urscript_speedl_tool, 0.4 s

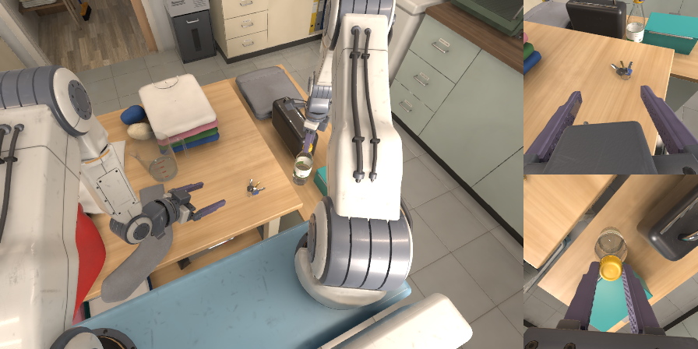R 157 700 580, 0 100 0, 45 0 89, 30. L -149 676 377, 53 57 63, 76 0 -64, 80. Camera 1661, 0 83 55, 100 0 0

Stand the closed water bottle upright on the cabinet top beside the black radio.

speedl(in_tool([0.000, 0.000, 0.010, 0.00, 0.00, 0.00]), a=5) # right
rq_move(255) # right
speedl(in_tool([0.000, 0.000, 0.000, 0.00, 0.00, 0.00]), a=5) # left
rq_move(0) # left
